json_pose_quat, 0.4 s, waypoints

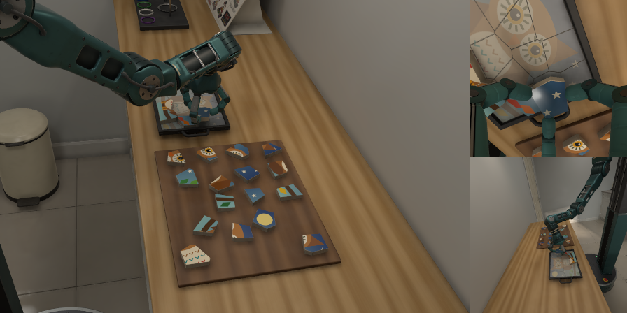R 414 402 39, 0 0 -100, 65 -76 0, 46, tips 0 -32 138, 27 16 137, -26 15 137. Base. Camera 346 -717 809, 12 77 -63, 99 -9 7
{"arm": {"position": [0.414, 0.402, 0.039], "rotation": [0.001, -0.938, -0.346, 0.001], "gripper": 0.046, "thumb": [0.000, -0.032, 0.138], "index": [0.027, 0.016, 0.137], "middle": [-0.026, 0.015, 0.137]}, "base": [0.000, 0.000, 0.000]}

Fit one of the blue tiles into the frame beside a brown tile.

{"arm": {"position": [0.414, 0.402, 0.037], "rotation": [-0.002, -0.940, -0.340, 0.002], "gripper": 0.032, "thumb": [0.000, -0.023, 0.133], "index": [0.017, 0.008, 0.132], "middle": [-0.017, 0.009, 0.133]}}
